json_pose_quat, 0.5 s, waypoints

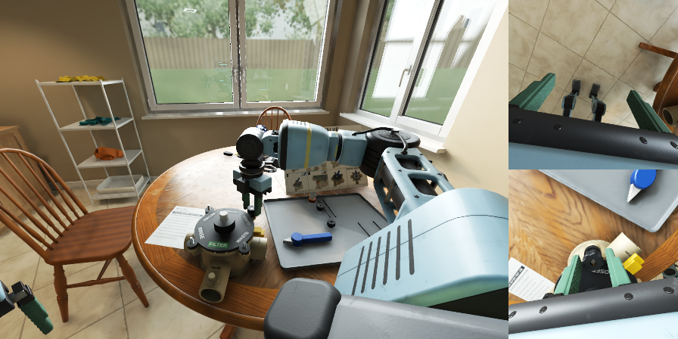R 462 -471 891, 0 0 -100, -99 17 0, 37. L 538 30 928, 0 0 -100, 0 -100 0, 110. Base. Head -56 27. Camera 188 -76 1269, 50 -74 -45, -83 -56 0
{"right": {"position": [0.462, -0.471, 0.891], "rotation": [0.000, -0.645, 0.764, 0.000], "gripper": 0.037}, "left": {"position": [0.538, 0.030, 0.928], "rotation": [0.000, 1.000, 0.000, 0.000], "gripper": 0.110}, "base": [0.000, 0.000, 0.000], "head": [-0.978, 0.470]}

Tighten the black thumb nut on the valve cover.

{"right": {"rotation": [0.000, -0.941, 0.339, 0.000], "gripper": 0.036}, "head": [-0.979, 0.468]}
